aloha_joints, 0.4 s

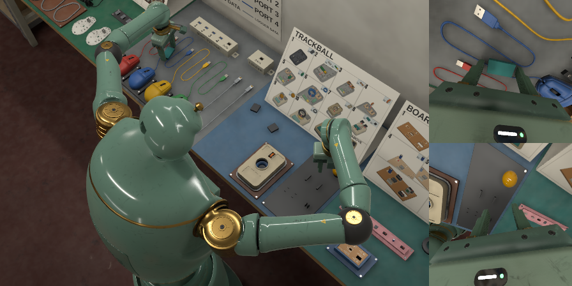R joints 109 48 -100 102 -119 102 -19, 518 -239 117, 1 -1 -100, 66 -75 1, 48. L joints 86 64 -85 53 118 -93 -53, 524 595 17, 1 0 -100, -93 -36 -1, 68. Torso joints 247. Base. Camera -178 -669 1551, 30 45 -84, 74 -67 -9
[1.499, 1.114, -1.481, 0.916, 2.061, -1.630, -0.920, 0.62, 1.902, 0.834, -1.737, 1.787, -2.071, 1.786, -0.332, 0.44, 0.247, 0.000, 0.000, 0.000]

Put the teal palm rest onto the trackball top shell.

[1.499, 1.114, -1.480, 0.914, 2.062, -1.632, -0.921, 0.31, 1.902, 0.833, -1.737, 1.786, -2.071, 1.786, -0.332, 0.44, 0.247, 0.000, 0.000, 0.000]
